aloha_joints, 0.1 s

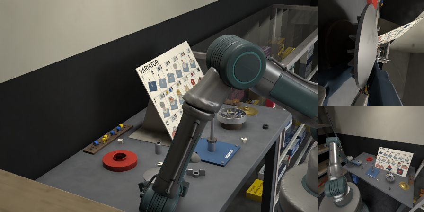R joints -67 50 106 -53 92 -99, 365 278 47, 51 -83 -22, -4 -27 96, 14. Torso joints 92. Base. Camera -420 1112 719, 67 -64 -38, -70 -72 -1
[-1.164, 0.872, 1.850, -0.921, 1.603, -1.728, 0.16, 0.092, 0.000, 0.000, 0.000]

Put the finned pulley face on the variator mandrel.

[-1.165, 0.872, 1.850, -0.921, 1.604, -1.726, 0.00, 0.092, 0.000, 0.000, 0.000]
